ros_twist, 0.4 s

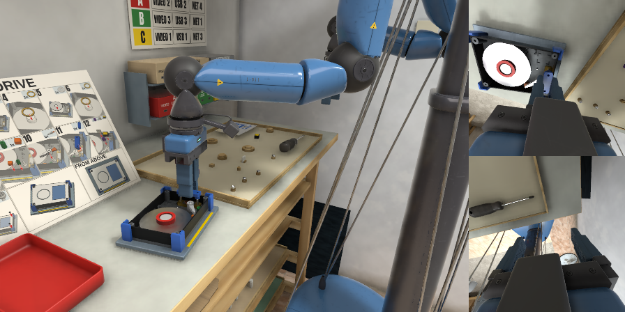R 220 -226 152, 0 0 -100, -6 -100 0, 94. L 342 417 56, 0 0 -100, 22 -98 0, 16. Base. Camera -31 899 360, 45 -82 -36, -87 -49 2

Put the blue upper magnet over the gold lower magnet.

right_twist: {linear: {x: 0.000, y: 0.000, z: 0.000}, angular: {x: 0.00, y: 0.00, z: 0.00}}
right_gripper: {position: 0.094}
left_twist: {linear: {x: 0.000, y: 0.000, z: -0.014}, angular: {x: 0.00, y: 0.00, z: 0.00}}
left_gripper: {position: 0.009}
cmd_vel: {linear: {x: 0.000, y: 0.000}, angular: {z: 0.000}}
